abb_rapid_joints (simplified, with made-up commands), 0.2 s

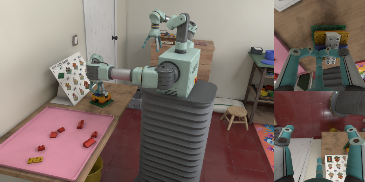R joints -14 108 41 114 -113 134 97, 326 -428 332, 0 0 -100, 35 94 0, 142, tips 0 -82 147, 71 41 147, -71 41 147. L joints 88 12 -95 75 -122 101 -38, 558 24 83, 1 0 -100, 33 -94 0, 0, tips 0 6 130, 6 -5 131, -7 -4 130. Torso joints 397. Base. Camera -251 1230 777, 36 -83 -42, -91 -41 3
T_ROB_R: MoveAbsJ [-14.1,107.5,41.3,113.9,-113.0,134.2,96.8], v10, fine, tool0;
T_ROB_R: g_MoveTo 142.1;
T_ROB_R: Set_thumb [0.0,-81.8,146.7];
T_ROB_R: Set_index [70.7,40.8,146.7];
T_ROB_R: Set_middle [-70.7,40.8,146.7];
T_ROB_L: MoveAbsJ [88.4,11.7,-95.0,75.2,-122.0,101.3,-38.2], v10, fine, tool0;
T_ROB_L: g_MoveTo 0.0;
T_ROB_L: Set_thumb [0.0,5.8,129.9];
T_ROB_L: Set_index [6.0,-4.8,131.0];
T_ROB_L: Set_middle [-7.0,-4.4,129.9];
Set_torso [396.9];
Set_base [0.0,0.0,0.0];

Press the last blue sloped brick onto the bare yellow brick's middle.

T_ROB_R: MoveAbsJ [-14.7,107.8,41.4,113.4,-112.8,133.7,96.7], v20, fine, tool0;
T_ROB_L: MoveAbsJ [86.7,11.0,-95.6,73.9,-122.4,100.1,-38.3], v50, fine, tool0;
T_ROB_L: g_MoveTo 0.3;
T_ROB_L: Set_thumb [0.0,-3.2,122.9];
T_ROB_L: Set_index [-9.1,4.2,118.0];
T_ROB_L: Set_middle [6.9,3.6,118.9];
Set_base [-0.1,0.1,0.0];
